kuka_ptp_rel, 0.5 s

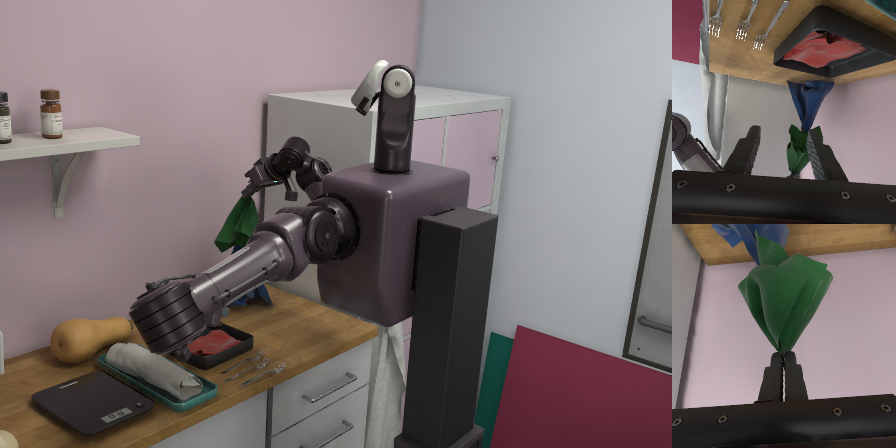R joints 34 -3 1 111 -33 -95 32, 634 -177 1237, 77 -1 -63, 1 100 0, 2. L joints -12 78 -20 125 -15 18 50, 419 131 1054, 40 -85 -34, 91 42 0, 50. Torso joints 832. Base. Camera -739 1156 1708, 60 -75 -27, -77 -64 6

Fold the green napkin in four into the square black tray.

R: PTP_REL {A1 2.49, A2 -0.55, A3 1.23, A4 -1.01, A5 0.13, A6 -0.21, A7 -1.46}
R: GRIP(3.1)
